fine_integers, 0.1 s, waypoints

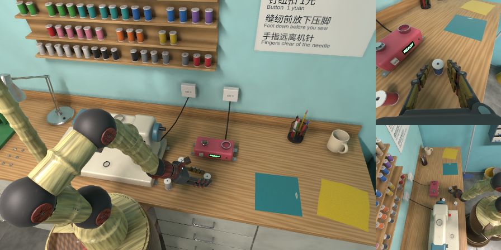R 498 64 57, 73 -17 -67, -23 -97 1, 51. Camera 101 -514 1126, 35 61 -71, 84 -54 -5
49783,6354,5672,27608,-3156,12369,5083

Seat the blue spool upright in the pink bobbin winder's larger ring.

50823,6136,4705,27603,-3141,12416,5083
